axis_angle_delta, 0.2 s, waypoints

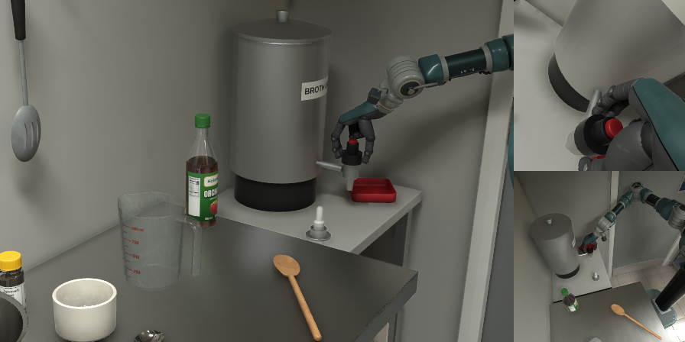R 508 -380 148, -1 1 -100, 98 -19 -1, 50, tips 14 15 125, 24 80 126, 5 79 126, -10 40 58, -22 41 53. Base. Camera -51 1382 776, 39 -86 -35, -91 -42 3

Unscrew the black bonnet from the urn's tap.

position: 0.1 -0.1 0.0; rotation: -0.02 0.01 -1.00 25.2; gripper: 5.1; thumb: 0.0 -0.1 0.0; index: 0.0 0.0 0.0; middle: 0.1 0.0 0.0; ring: 0.0 0.0 0.4; little: 0.1 -0.2 0.5
base: 0.0 0.0 0.0
